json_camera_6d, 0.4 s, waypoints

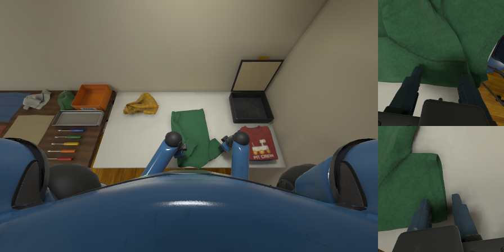R 216 130 809, -14 31 94, 75 -58 30, 33. L -52 160 755, 7 45 89, 12 88 -45, 56. Base. Head 0 63. Camera 796, 0 -46 -89
{"right": {"position": [0.216, 0.130, 0.809], "rotation": [-0.643, -0.751, 0.149, 0.753, -0.585, 0.301], "gripper": 0.033}, "left": {"position": [-0.052, 0.160, 0.755], "rotation": [0.990, -0.140, -0.006, 0.122, 0.882, -0.454], "gripper": 0.056}, "base": [0.000, 0.000, 0.000], "head": [0.003, 1.098]}

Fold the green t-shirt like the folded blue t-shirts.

{"right": {"position": [0.215, 0.130, 0.810], "rotation": [-0.643, -0.751, 0.150, 0.753, -0.584, 0.301], "gripper": 0.028}, "left": {"position": [-0.052, 0.160, 0.755], "rotation": [0.990, -0.140, -0.005, 0.122, 0.882, -0.455], "gripper": 0.056}, "base": [0.000, 0.000, 0.000], "head": [0.003, 1.098]}
